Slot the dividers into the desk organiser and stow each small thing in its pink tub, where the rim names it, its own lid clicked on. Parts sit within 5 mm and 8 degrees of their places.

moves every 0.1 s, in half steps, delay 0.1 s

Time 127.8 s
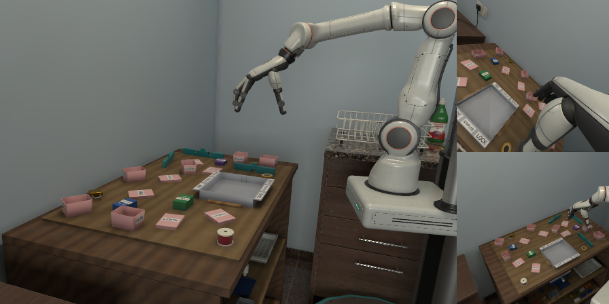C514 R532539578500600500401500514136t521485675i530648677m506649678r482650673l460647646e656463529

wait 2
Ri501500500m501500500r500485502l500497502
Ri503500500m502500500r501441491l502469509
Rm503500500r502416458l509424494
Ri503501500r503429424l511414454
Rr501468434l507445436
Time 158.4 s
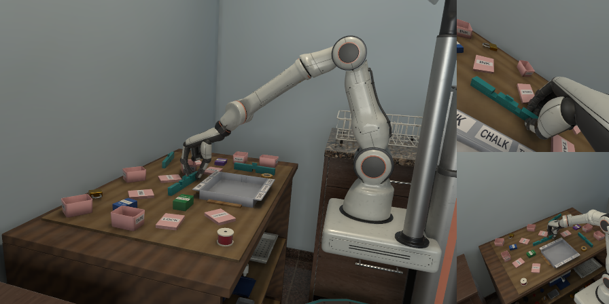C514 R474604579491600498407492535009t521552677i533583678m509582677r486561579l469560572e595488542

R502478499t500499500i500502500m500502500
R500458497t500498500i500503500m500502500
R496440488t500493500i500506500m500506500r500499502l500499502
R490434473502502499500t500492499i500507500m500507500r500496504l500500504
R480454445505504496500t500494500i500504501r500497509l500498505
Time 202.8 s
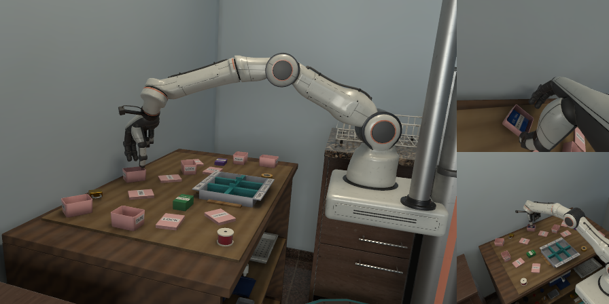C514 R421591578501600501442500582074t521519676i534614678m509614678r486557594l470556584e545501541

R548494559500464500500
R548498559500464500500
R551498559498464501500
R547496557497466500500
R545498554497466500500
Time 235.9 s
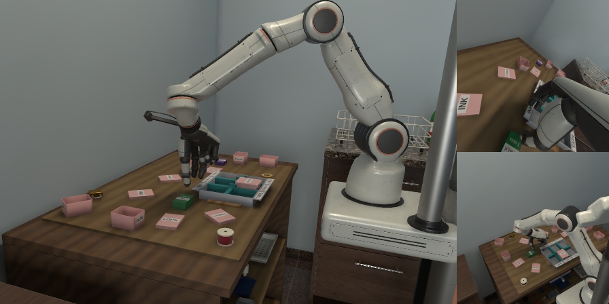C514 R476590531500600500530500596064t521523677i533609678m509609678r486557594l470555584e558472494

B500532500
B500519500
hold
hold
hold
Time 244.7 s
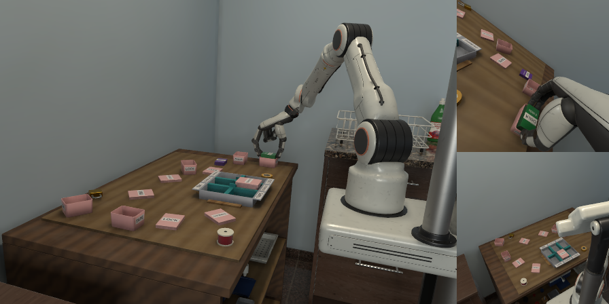C514 R551596637501600500408501539061t521525677i534606678m509607678r486559584l469558576e595479540

Rt501504500i499498500
Rt500501500i500499500m500499500
R499496498t500499500i500501500m500501500
Rt500499500i500501500m500502500
Rt500498500i500502500m500502500
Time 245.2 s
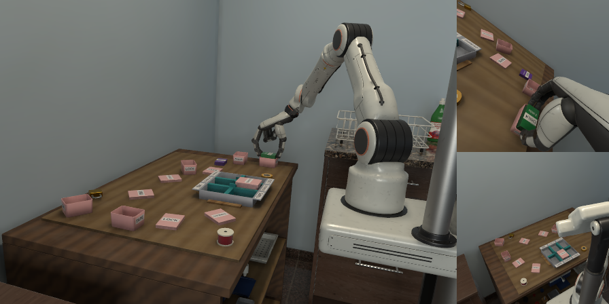C514 R551595637501600500408501539063t521523677i534607678m509607678r486559584l469558576e595479540

Rt500497500i500503500m500503500
Rt500495500i500506500m500506500r500499503l500499502
Rr500501504l500500504
Rt500498500r499500505l500500504
Rr499501504l500500504
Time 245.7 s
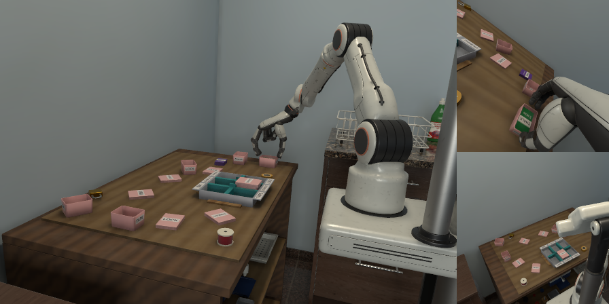C514 R551595637501600500408501539074t521519677i534613678m509614678r486559587l469557579e595479540

Rr500500503
Rr500500503l501500502
R499494496r500499502l501500502
R490482490500502500500r500499502
R475472483500506500500l500499501
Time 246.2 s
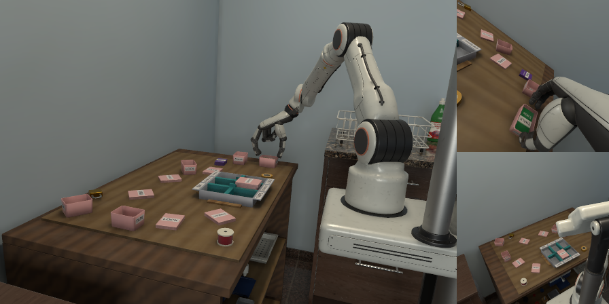C514 R551595637501600500408501539074t521518677i534613678m509614678r486559591l469557583e595479540

R451474467500512500500r500499501l501499501
R427482452500518500500r500499501
R413490442500520500500r500499501l501499501
R409496440500520500500
R408498439500522500500
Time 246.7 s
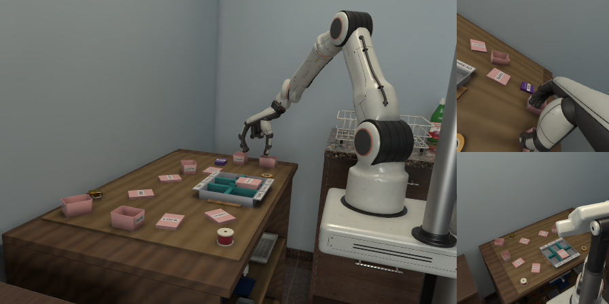C514 R536590628500600499414501550074t521518677i534614678m509614678r486558593l470556584e590472530

R409498437502522499500
R415498441503520500500
R417498444501520502500
R425498451500518500500
R435496459500514500500
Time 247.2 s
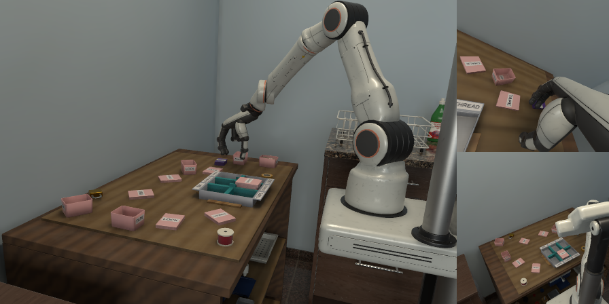C514 R511590612501600500426501567074t521518677i534614678m509614678r486557594l470555585e582468519

R444496461500512500500
R447498462501512502500
R446498463500514503500
R446498463498514501500
R446498463500514500500
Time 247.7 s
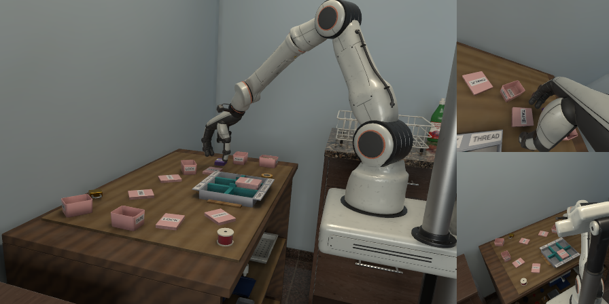C514 R493590601501600500436501577074t521518677i534614678m509614678r486557594l470555585e575467514

R439498461503514500500
R432496455501516502500
R425498451500518500500
R417498447500520500500
R410498442500522500500
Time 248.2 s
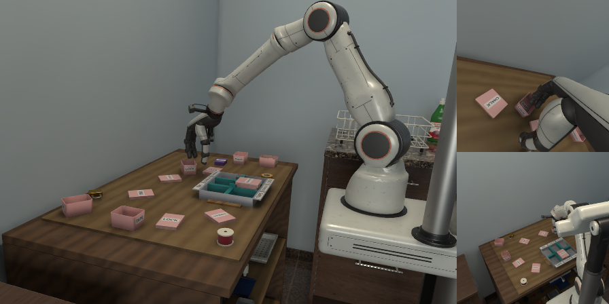C514 R476590590501600500447500585074t521518677i534614678m509614678r486557594l470555585e566470510

R410498442500522500500
R422502448501518502500
R439506458501514502500
R463506473500508500500
R485502489500504500500
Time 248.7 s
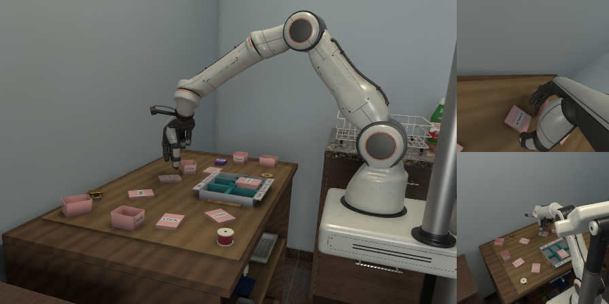C514 R453591576501600500465500594074t521518677i534614678m509614678r486557594l470555585e552477506

hold
hold
hold
hold
R503498500
R504498502
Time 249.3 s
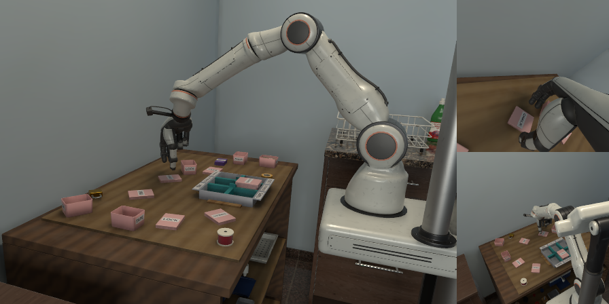C514 R451591575501600500466500594074t521518677i534614678m509614678r486557594l470555585e550478506

hold
hold
hold
R499514506
R495530514
R497546512
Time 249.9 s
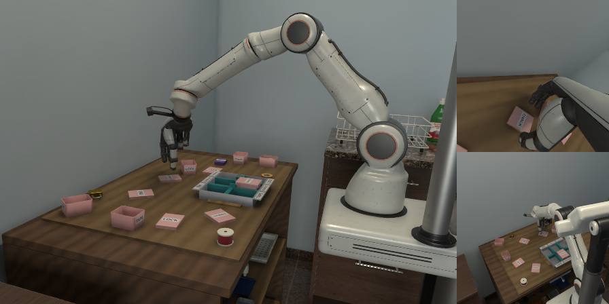C514 R451592576500600500466500594074t521518677i534614678m509614678r486557594l470555585e550479506

R501548504
R502542499
R502532499
R502520499
R503514500
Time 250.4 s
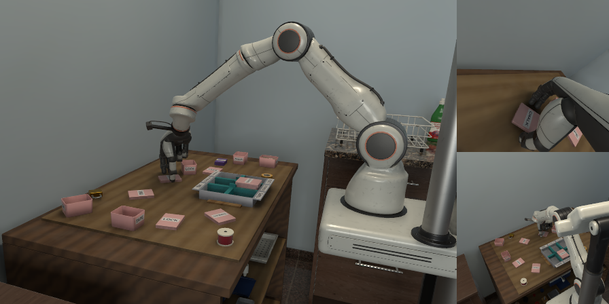C514 R451604577501600500466500594074t521518677i534614678m509614678r486557594l470555585e545484509

hold
Ri500501500
hold
hold
Rt500505500i500495500m500495500
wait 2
Rt500505500i500495500m500495500
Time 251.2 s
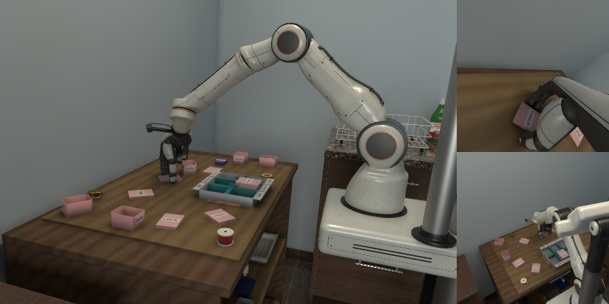C514 R451605578500600500466500594072t521519677i534612678m509612678r486557594l470555585e545485509

Ri500495500m500495500
Ri500495500m500495500
Rt501505500i500495500m500495500
Rt501506499i500495500m500495500
Ri500495500m500495500
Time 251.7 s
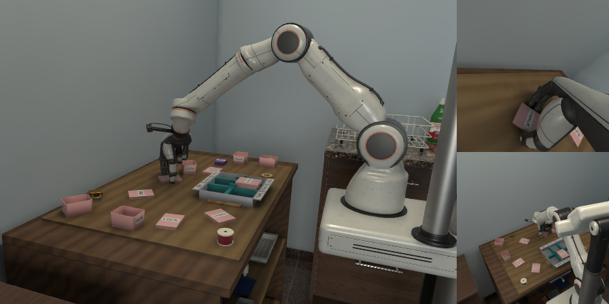C514 R451605578500600500466500594063t521521677i534606678m509603678r486557594l470555585e545484509

Rt500506500i500494500m500495500
Rt499500500i500494500m501500500
Ri500494500m500501500
Rt500504499i500498499m500498499l500500499
Rt501507499m500497499r500500497l500501497
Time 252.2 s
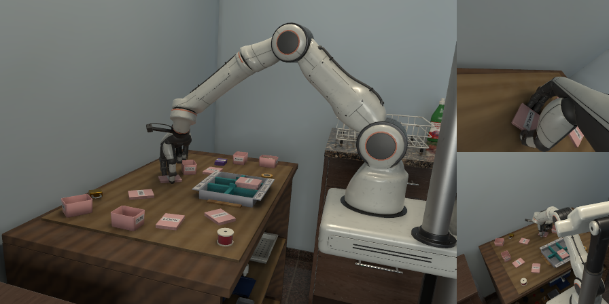C514 R451605578500600500466500594057t521523677i534601679m509601678r486557594l470555585e545484509

R504494495r500500496l501500496
R503474498i499498500r500500496l501501496
R507444502r500501496l501501497
R516420508502502499500
R535426521502506499500
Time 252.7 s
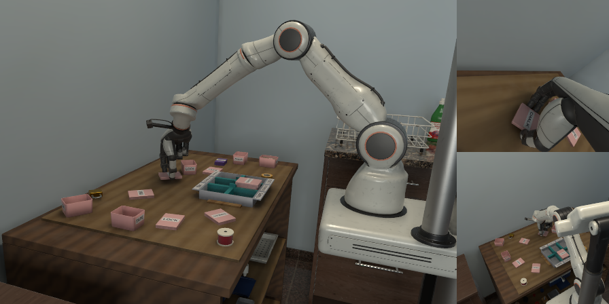C514 R451600578500600500466500594056t522524676i534602678m509601678r486557589l470556580e547482508

R564452540502514499500t500505500r500501498l500500499
R586480553502518499500
R595492559502520499500
R594498557503520498500
R591500557503520498500
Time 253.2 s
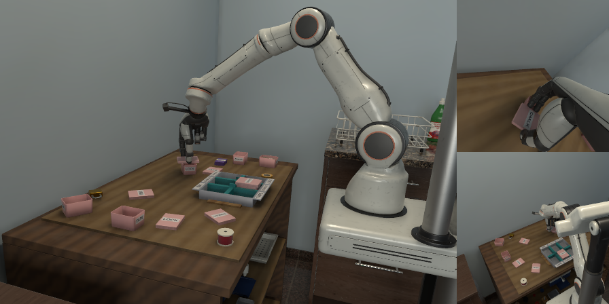C514 R469588589501600502479498598056t522524677i534601678m509601678r486559586l470557578e558474508

R591500557503520498500
R593500559502520496500
R594500557504520495500
R593500556505520496500
R591500557505520496500
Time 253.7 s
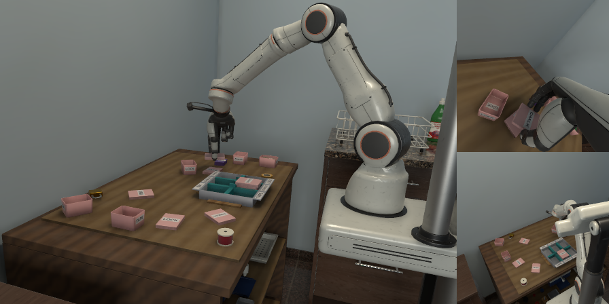C514 R494588605503600504497496600056t522524677i534601678m509601678r486559586l470557578e566471512

R593500559502520496500
R591500557502520496500
R593498556505520496500
R593498556505520496500
R590498555504520495500
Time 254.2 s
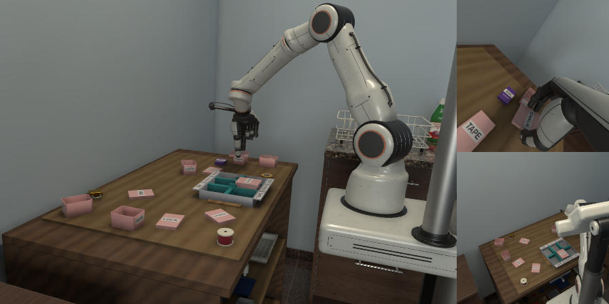C514 R520589621506600506516494599056t522524677i534601678m509601678r486559586l470557578e573470517

R590498558502520496500
R587498555503518498500
R581498550505518496500
R564498540504514495500
R541498525502510496500
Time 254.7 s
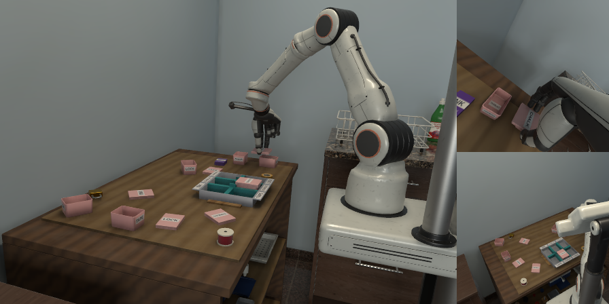C514 R544589637509599506533491594056t522524677i534601678m509601678r486559586l470557578e578472524

R517498510
hold
hold
hold
hold
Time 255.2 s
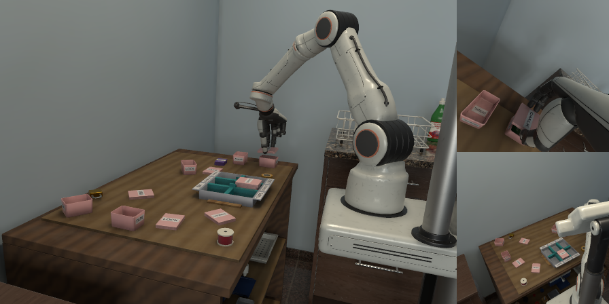C514 R550589640511599506537490592056t522524677i534601678m509601678r486559586l470557578e578473526

hold
R499498496
hold
hold
hold
R503510488498496501500
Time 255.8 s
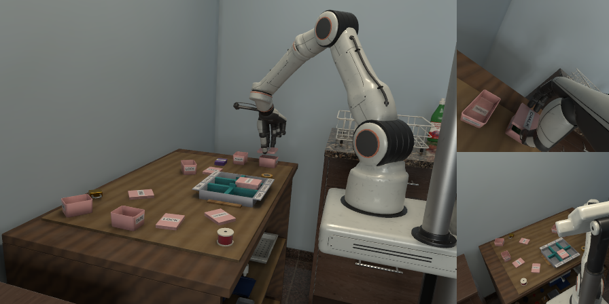C514 R550589640511599506537490592056t522524677i534601678m509601678r486559586l470557578e578473526

R506522481498494501500
R505524486
R502518496500498500500
R506510501
R512504503500500503500
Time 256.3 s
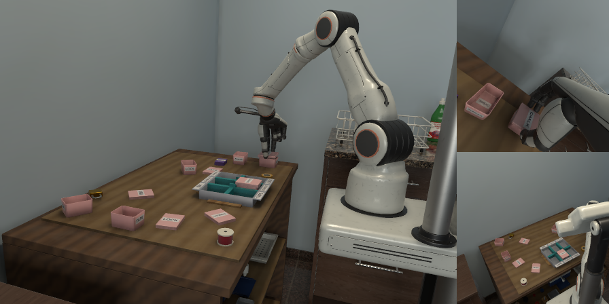C514 R550593638510599506534491593056t522524677i534601678m509601678r486559586l470557578e578473526

R512504503494500509500
R510506503489500515500
R506506501491500514500
R502504499497500510500
hold
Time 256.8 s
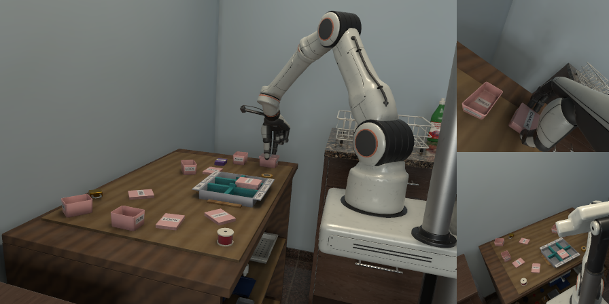C514 R552596638502600500534500594056t522524677i534602678m509601678r486559586l470557578e581473528

R500502497
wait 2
Rt500503500i500499500m500499500
R499500496t500501500i500500501m500500501
R498500494499500498500t500499500i500501500m500501500
R500500493t500498500i500502500m500502500
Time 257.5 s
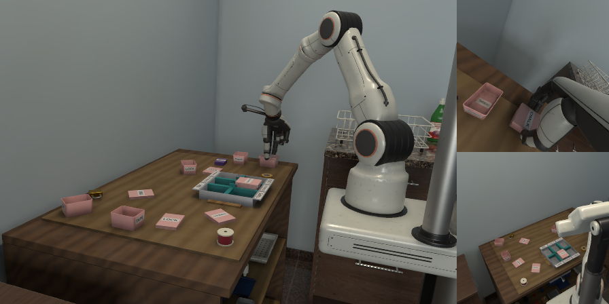C514 R552596638500600500535500594057t521524677i534602679m509601678r486559586l470557578e581473528

R499502496t500497500i500502499m500502499
Rt500497500i500503500m500503500
R500500497t500497500i500505500m500505500r500500501l500500501
R500500497t500501500i500505500m500506500r500500503l500500502
Rt500502500
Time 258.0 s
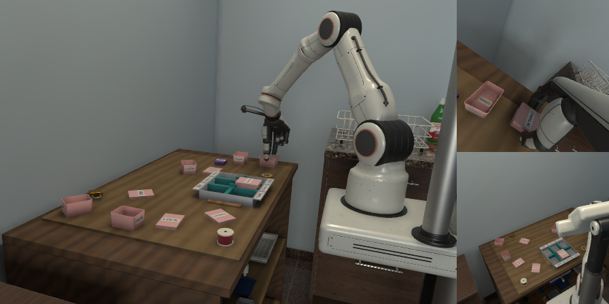C514 R552597638501600499534501594064t521520677i534606678m509606678r486559586l470557578e581473528

Rt500503500r500500503l500500502
Rr499500503l500500502
Rl500500502
Rt500503500i500497500m500497500r500499504l501499503
Rt500505500i500494500m500495500
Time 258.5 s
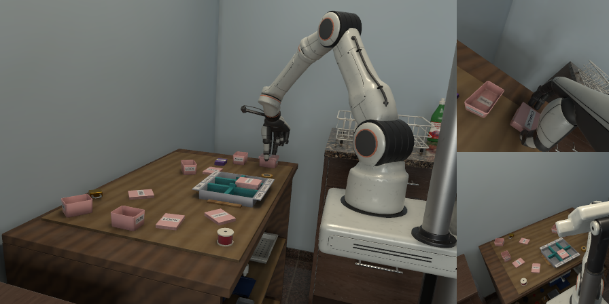C514 R551597638501600499534501594065t521523677i534609678m509610678r485559591l469557582e581473528

Rt500505500r500499502l501499502
Rt500505500i500494500m500495500
Rt500499500i500499500m500495500
Rt500501500i500498500m499500500
Rt501517497i499492498m499494498r500500498l500500498
Rt503533493i498485497m499488496r500500496l501500496
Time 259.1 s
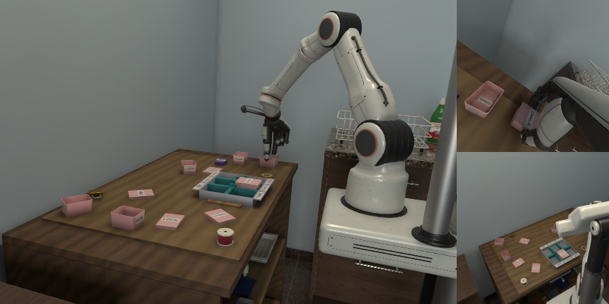C514 R551597638501600499534501594057t521525677i534604679m509603678r486557594l470555585e581473528

R500500497t504543488i498479495m500482494r500500496l501501496
R500508497m500482494r500500496l501501496
R500516497t504542488i498477495m500480494r500500496l501501496
R500522497r500501496
R500528497r500501496l501501497
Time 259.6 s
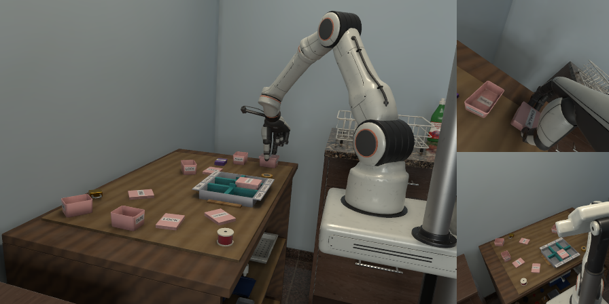C514 R551597638500600500535500594053t521529677i534603678m509603677r486557588l470556579e581473528

R500528497m499481494r500501496l500501497
hold
R502516496r500501496l500501497
R502504496
R500504497
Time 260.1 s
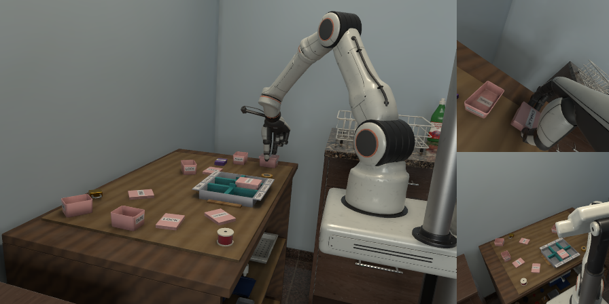C514 R551597638500600500535500594053t521528677i534603678m509603677r486558583l470558574e581473528

R500504497r499502498l500501499
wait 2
Rt503539489i498480495m499482495r500501499
R500502497t503538490m499483495
R500488497t503536490i498481495m499484495
R500472497t503535491i498482496
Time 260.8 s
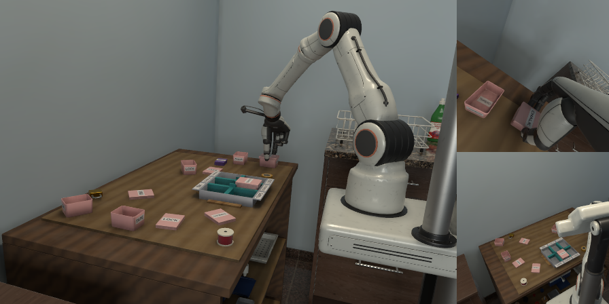C514 R551597638500600499535501594053t521528677i534603678m509603677r486561579l469559572e581473528

R500462497
R500462497t503534491
R502478499i498483496m500485495
R502492499
Rt503533492
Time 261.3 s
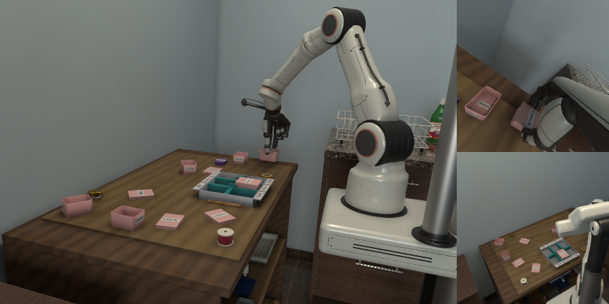C514 R552590638501600499535500594053t521528677i534603678m509603677r486561579l469559572e582471525

hold
R500494497
R498478494
R491460484
R472458459
R455468432
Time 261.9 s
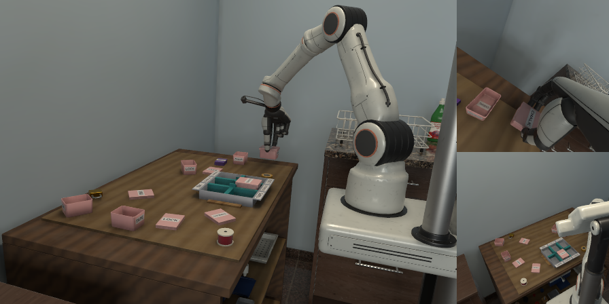C514 R551586636500600499534500594053t521528677i534603678m509603677r486561579l469559572e583469522

R445482414499498498500
R440492408
R437498405
R439500406497498500500
R440502408
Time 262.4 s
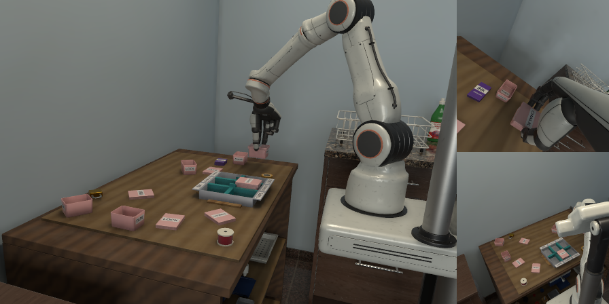C514 R537581617501600500534499594053t521528677i534603678m509603677r486561579l469559572e582464510

R441502412497498500500
R451504427
R465506446
R482504469496498501500
hold
